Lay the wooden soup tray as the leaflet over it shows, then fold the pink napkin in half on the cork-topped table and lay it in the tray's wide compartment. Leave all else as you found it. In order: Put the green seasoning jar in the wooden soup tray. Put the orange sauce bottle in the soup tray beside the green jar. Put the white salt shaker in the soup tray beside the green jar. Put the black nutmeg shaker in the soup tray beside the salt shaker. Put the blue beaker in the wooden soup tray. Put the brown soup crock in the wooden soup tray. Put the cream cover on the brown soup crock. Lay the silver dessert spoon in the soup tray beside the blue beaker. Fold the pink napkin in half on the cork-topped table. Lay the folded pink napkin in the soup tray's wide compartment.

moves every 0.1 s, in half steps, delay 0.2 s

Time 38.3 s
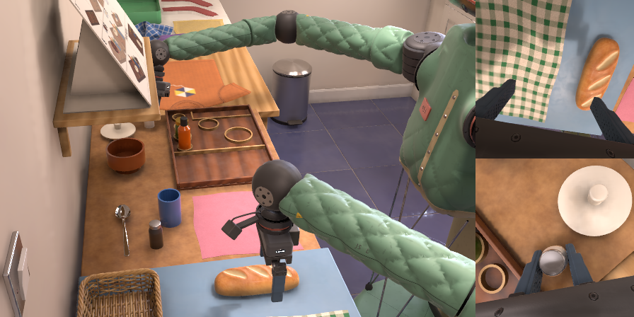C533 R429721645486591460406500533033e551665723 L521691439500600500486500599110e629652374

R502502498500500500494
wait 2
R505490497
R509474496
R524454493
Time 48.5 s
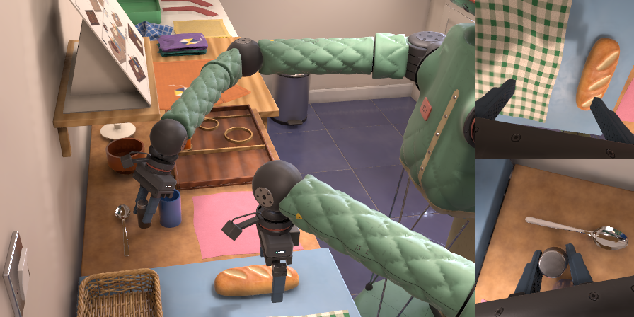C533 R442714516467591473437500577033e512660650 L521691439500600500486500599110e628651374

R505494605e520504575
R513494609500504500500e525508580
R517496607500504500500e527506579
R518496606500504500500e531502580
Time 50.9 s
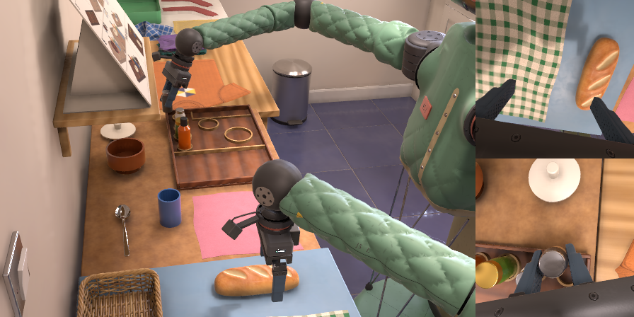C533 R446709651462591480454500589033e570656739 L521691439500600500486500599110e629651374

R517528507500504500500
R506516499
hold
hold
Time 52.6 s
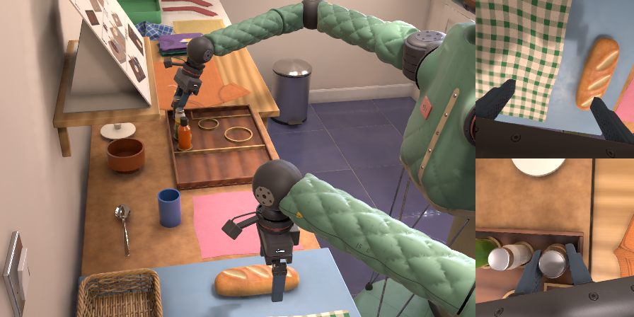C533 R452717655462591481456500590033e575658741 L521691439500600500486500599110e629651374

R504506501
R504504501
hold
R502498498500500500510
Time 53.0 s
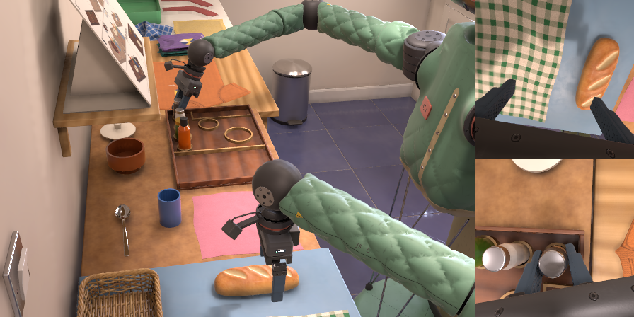C533 R452719655462591481456500590033e575659741 L521691439500600500486500599110e629651374

hold
hold
hold
hold
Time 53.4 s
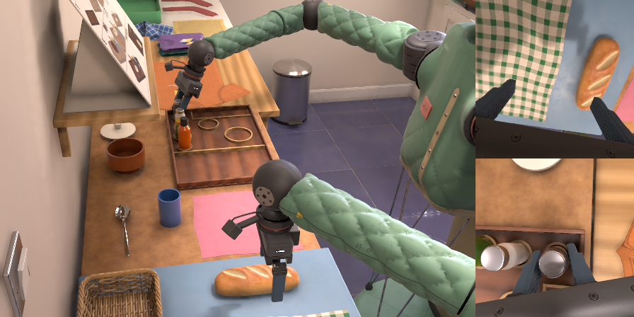C533 R452720655462591481456500590043e575659741 L521691439500600500486500599110e629651374

hold
R509478504
R517460507
R520450510e507482505
R523448509
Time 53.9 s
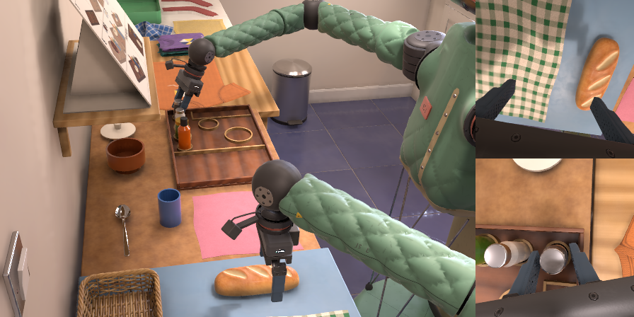C533 R454716656462591481456500590043e576658742 L521691439500600500486500599110e629651374

R519456496
R516462479
R518462453500502502500
R519458428500504502500
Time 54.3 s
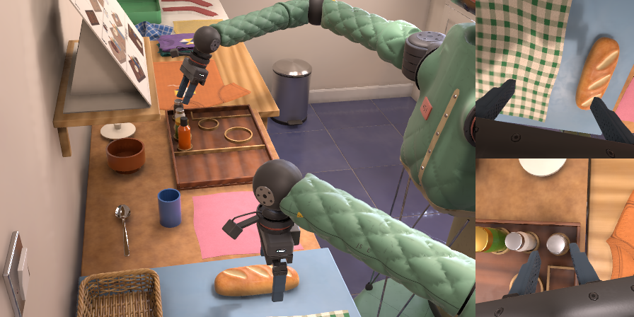C533 R458706655462591481456500590043e579655744 L521691439500600500486500599110e629651374

R520460410500504502500
R519464404500506502500
R518468402500506502500e440492461
R518472402498504502503e436488454
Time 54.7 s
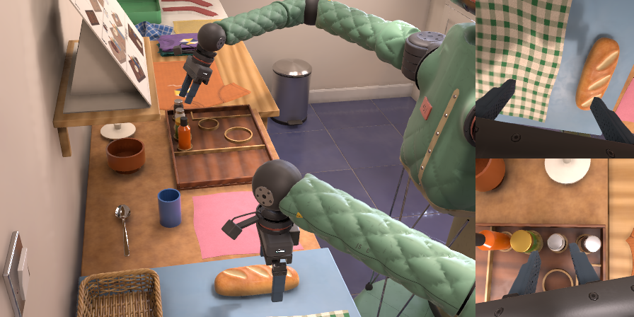C533 R462698636460590483460500591043e570654739 L521691439500600500486500599110e628651374

R516474399497504504500
R514480401499506504508
R512482398500506502500
R512486398498506502506e427496434
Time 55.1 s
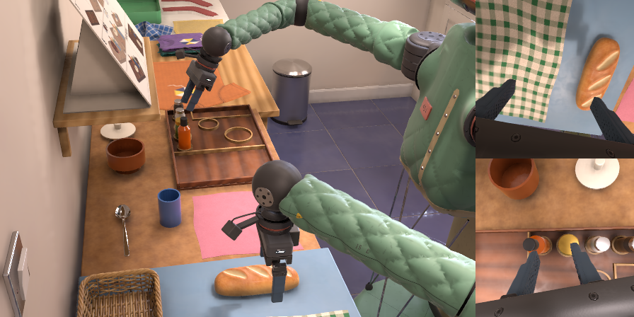C533 R465693614457589483463500593051e558652729 L521691439500600500486500599110e629651374

R510492398497506504500e430496431
R509496396499506504507e426502422
R506502399500504502500e429506418
R504504401498504502507e433504417
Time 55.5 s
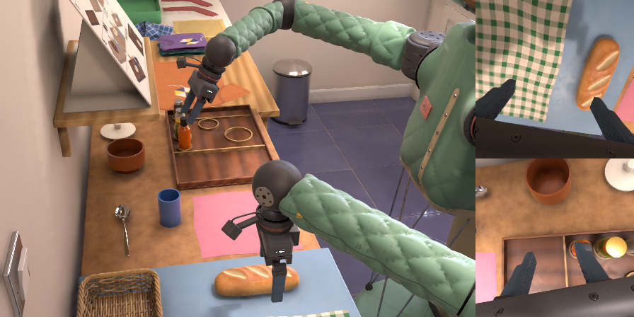C533 R467692591455588485468500595064e543651715 L521691438500600500486500599110e629651374

R506508399497506504500e433508415
R506510401499506504506e440510411
R504512401500504502500e443510407
R504512399500504502506e446510403
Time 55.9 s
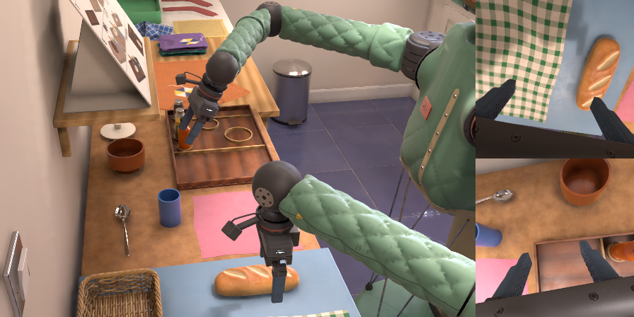C533 R467694568453587486472500596077e530651697 L521691438500600500486500599110e629651374

R506512401499506504500e452514403 Le487506504
R506510399499506504503e455516399
R505508403497506504500e461512400
R507508405497506504500e465510399
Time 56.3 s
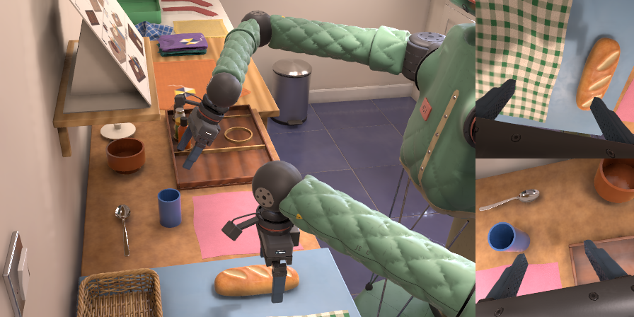C533 R468697545451586488476499597086e519653676 L521691438500600500486500599110e629651374

R504510419500504502500
R500510437500504502500
R496514460
R493516482500502502500
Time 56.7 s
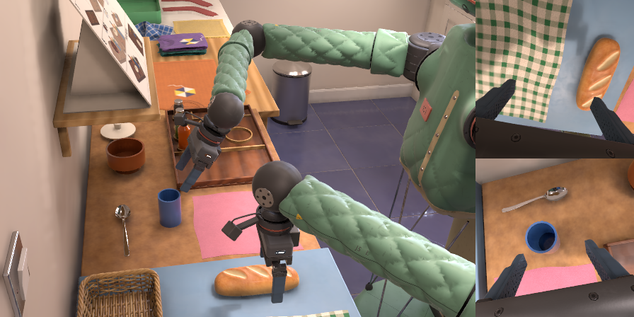C533 R468701526449585490480500598086e513654658 L521691438500600500486500599110e628652374

R497510495
R500502500
hold
hold
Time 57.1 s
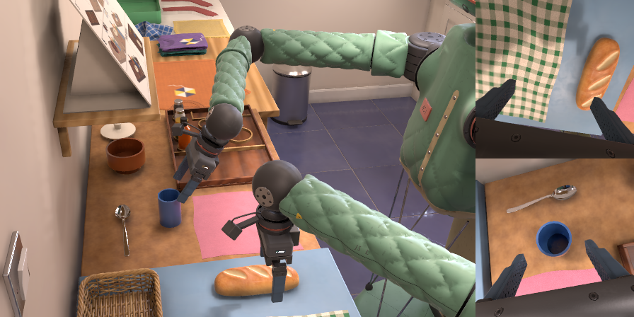C533 R467703524448585490481500598086e513656655 L521691439500600500486500599110e628652374

hold
hold
R501498506
hold
hold
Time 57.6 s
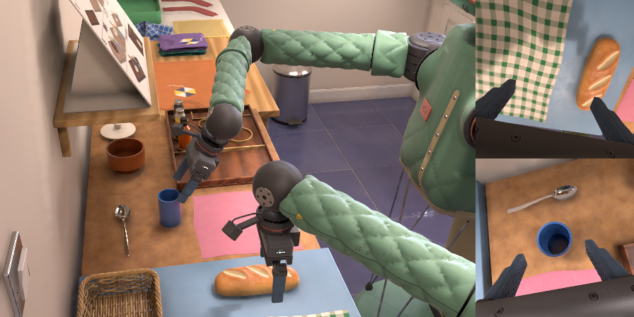C533 R467703524448585490481500598086e513656655 L521691438500600500486500599110e628652374

hold
R490514498
R478532496498500500488e497520483
R473544494
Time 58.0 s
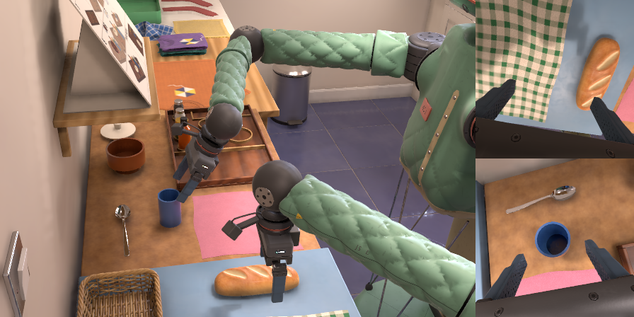C533 R466703524448585490481500598086e513657655 L521691438500600500486500599110e628652374

R474542497500500502484
R480536498
R486522499
R494508499
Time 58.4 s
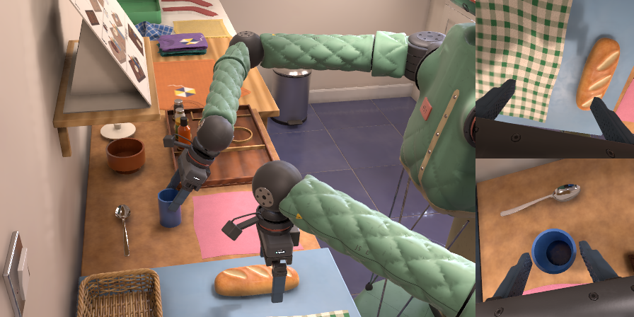C533 R460713523448585490481500598070e513662653 L521691438500600500486500599110e628651374

R500500500
hold
R502498502500500500483
hold
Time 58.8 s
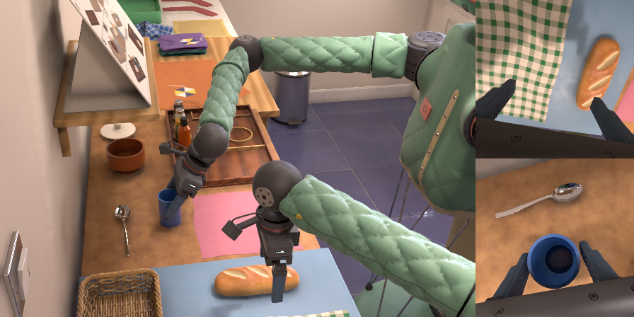C533 R459716523448585490481500598070e513662653 L521691438500600500486500599110e628651374

hold
hold
hold
hold
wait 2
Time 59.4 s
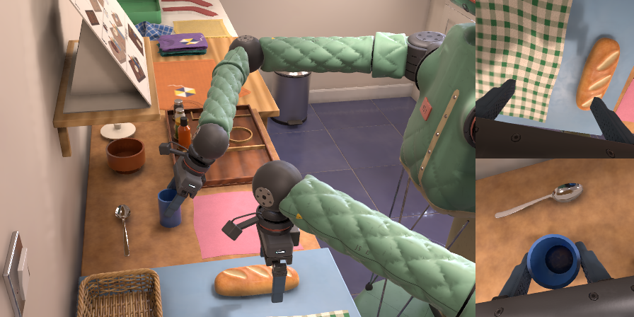C533 R459716523448585490481500598058e513663652 L521691438500600500486500599110e628651374

hold
R502496502500500500493
R502496502500500500504
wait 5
R503482505
R505468513
R511460537e505480527
R516460562
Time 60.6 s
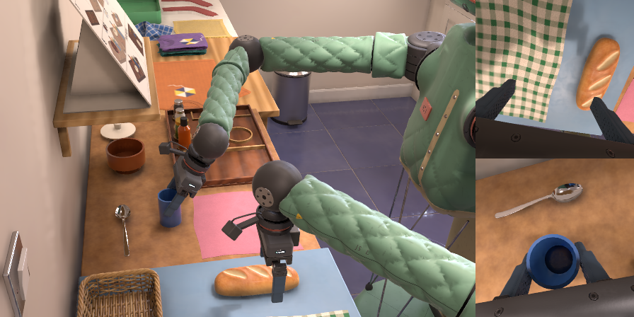C533 R459714523448585490481500598058e513661654 L521691438500600500486500599110e628651374

R522462586
R527470601
R528476604e531494588
R530482606e537492591
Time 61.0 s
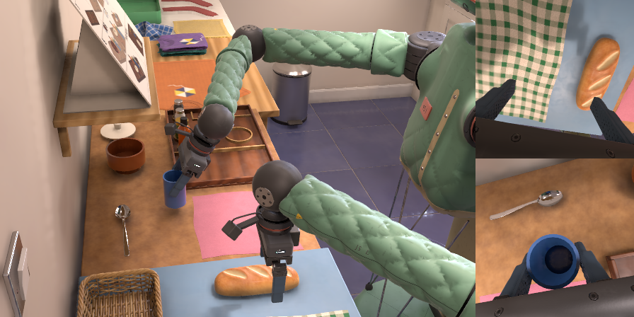C533 R463706538448584490480500598058e517657671 L521691439500600500486500599110e628651374

R530488606e541498590
R529492610e547502591
R527492607e551498590
R527496608e556502587
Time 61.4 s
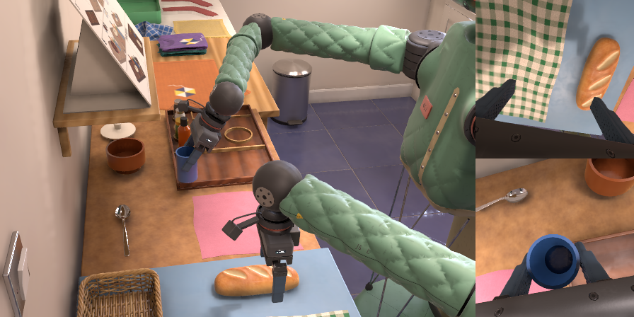C533 R470703564448585490480500598058e527656693 L521691438500600500486500599110e629651374

R525500609e562502588
R525502611e567500585
R521504610e570504579
R517502607e573504576
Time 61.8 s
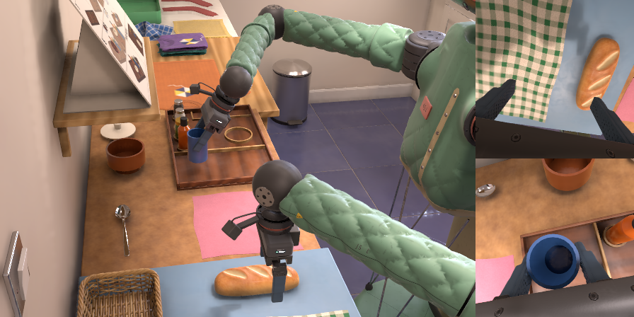C533 R474703585448585490481500598058e542655714 L521691439500600500486500599110e629652374

R515504609e577502575
R512506611e580506569 Le487506502
R509500608e579498563
R505502609
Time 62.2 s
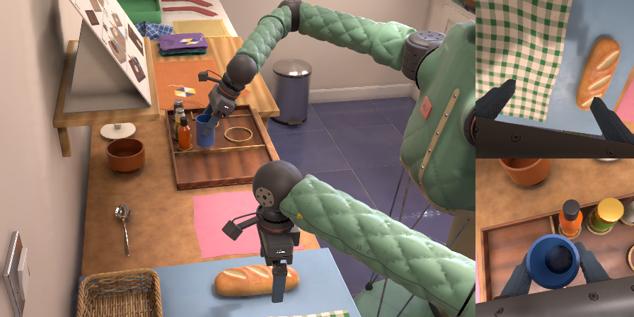C533 R478705609448585490480500598058e561655732 L521691439500600500486500599110e629652374

R501504608
R496500603
R496504589
R497510567
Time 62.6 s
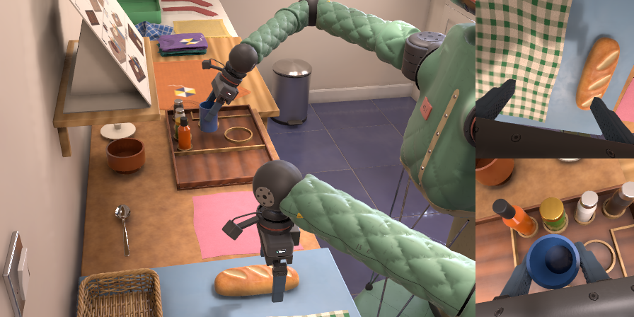C533 R478706635448585489480500598058e580655744 L521691439500600500486500599110e628652374

R498516538
R499518516
R501510506e493496496
hold
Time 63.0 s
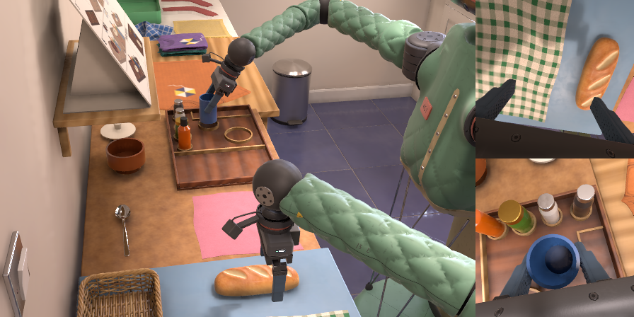C533 R477709645448585490480500598058e587655748 L521691439500600500486500599110e628652374

hold
hold
hold
hold
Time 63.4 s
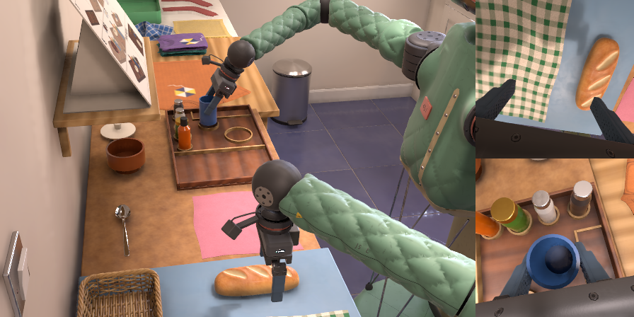C533 R477710645448585490481500598058e587654748 L521691439500600500486500599110e628652374

R500496498
R501496496
hold
hold
hold
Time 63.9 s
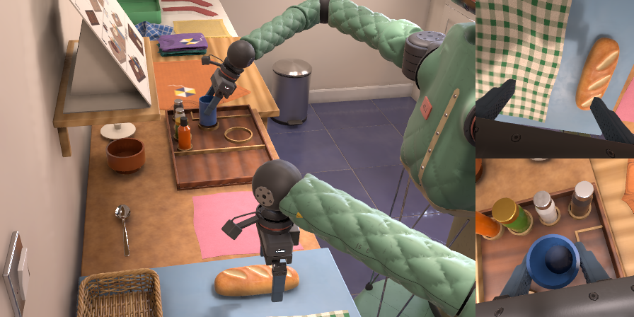C533 R477710645448585490481500598058e587655748 L521691439500600500486500599110e628652374

R502500500
R504502501
R504504501
R504504501
R504506501
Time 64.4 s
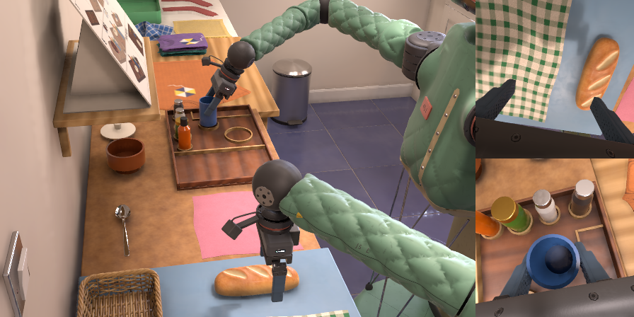C533 R477711645448585490481500598058e587655748 L521691439500600500486500599110e628652374

R502506500
R502506500
R502504500
R502502500
